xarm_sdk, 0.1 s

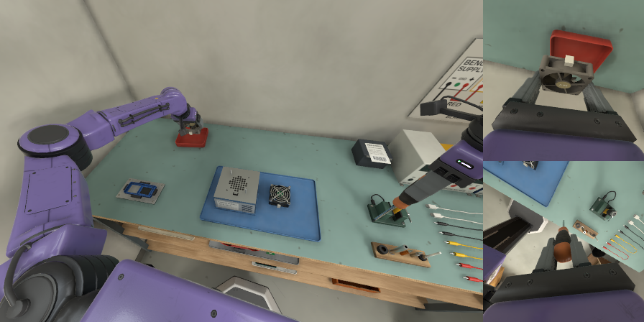R 399 -275 341, 0 0 -100, 74 -67 0, 29. L 687 423 133, 48 10 -87, -21 98 0, 79. Base. Head 16 50. Camera 124 22 642, 62 18 -77, 28 -96 0
right.set_servo_cartesian([398.9, -275.3, 341.4, -179.8, 0.1, 47.6])
right.set_gripper_position(258)
left.set_servo_cartesian([686.6, 422.7, 133.2, -179.9, 29.4, -168.0])
left.set_gripper_position(718)
base.move(0.0, 0.0, 0.0)
head.move(16.1, 49.9)

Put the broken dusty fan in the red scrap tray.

right.set_servo_cartesian([398.8, -275.6, 341.6, -179.7, 0.1, 47.6])
right.set_gripper_position(168)
left.set_servo_cartesian([716.6, 459.4, 95.9, -179.9, 30.0, -167.4])
left.set_gripper_position(628)
